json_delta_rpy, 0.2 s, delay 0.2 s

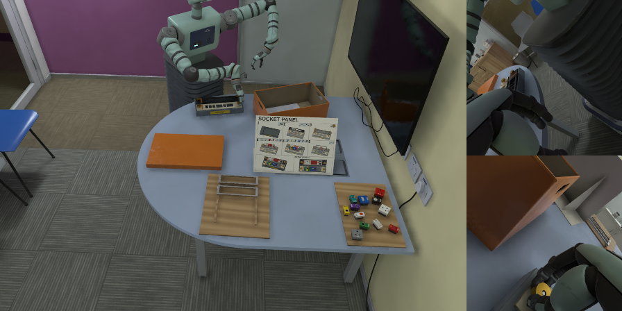R 502 19 59, 0 1 -100, 94 -35 0, 12, tips 12 27 103, 19 47 104, 4 56 105. L 321 300 130, 0 0 -100, 17 99 -1, 37, tips 13 -14 104, 20 -64 106, 5 -64 105. Base. Camera 2024 -1200 1419, -58 45 -68, 60 80 2

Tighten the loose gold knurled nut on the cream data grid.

{"right": {"position": {"x": -0.1, "y": 0.1, "z": -0.1}, "rotation": {"roll": 0.2, "pitch": 0.2, "yaw": -5.1}, "grip": 0.00}, "left": {"grip": 0.47}}
